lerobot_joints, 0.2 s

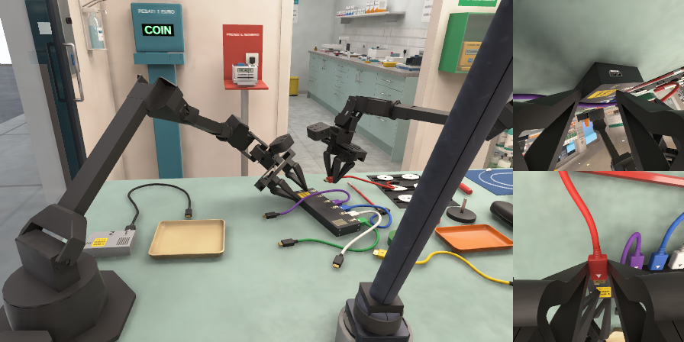R joints 41 53 38 11 83 -71, 484 -49 58, -5 22 -97, -93 -36 -3, 19. L joints 32 48 68 58 69 -130, 448 41 31, -32 -73 -60, 75 -58 31, 41. Camera -354 178 426, 92 -2 -38, -2 -100 1
{"right_j1.pos": 41.0, "right_j2.pos": 52.9, "right_j3.pos": 38.1, "right_j4.pos": 11.4, "right_j5.pos": 82.9, "right_j6.pos": -71.4, "right_grip.pos": 29, "left_j1.pos": 31.7, "left_j2.pos": 48.0, "left_j3.pos": 68.0, "left_j4.pos": 58.2, "left_j5.pos": 68.6, "left_j6.pos": -129.7, "left_grip.pos": 61}

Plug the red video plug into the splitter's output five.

{"right_j1.pos": 41.5, "right_j2.pos": 52.5, "right_j3.pos": 45.3, "right_j4.pos": 11.7, "right_j5.pos": 77.6, "right_j6.pos": -72.5, "right_grip.pos": 22, "left_j1.pos": 31.7, "left_j2.pos": 47.8, "left_j3.pos": 68.0, "left_j4.pos": 57.7, "left_j5.pos": 68.1, "left_j6.pos": -130.5, "left_grip.pos": 60}
